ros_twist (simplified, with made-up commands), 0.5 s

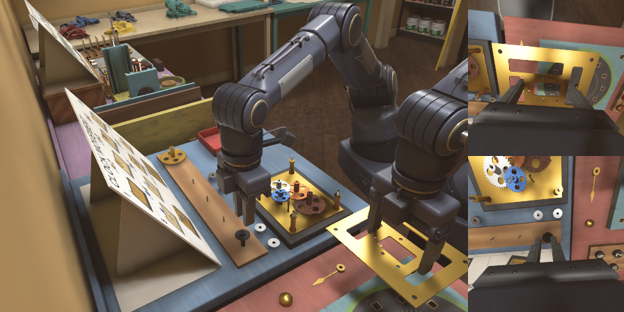R 594 -2 86, 0 0 -100, -1 100 0, 20. L 431 209 104, 0 0 -100, -1 100 0, 88. Base. Camera 835 442 553, -38 -74 -55, -87 48 -5

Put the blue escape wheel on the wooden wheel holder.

right_twist: {linear: {x: -0.174, y: -0.069, z: 0.004}, angular: {x: 0.00, y: 0.00, z: 0.00}}
right_gripper: {position: 0.020}
left_twist: {linear: {x: 0.000, y: 0.000, z: 0.000}, angular: {x: 0.00, y: 0.00, z: 0.00}}
left_gripper: {position: 0.078}
cmd_vel: {linear: {x: 0.000, y: 0.000}, angular: {z: 0.000}}
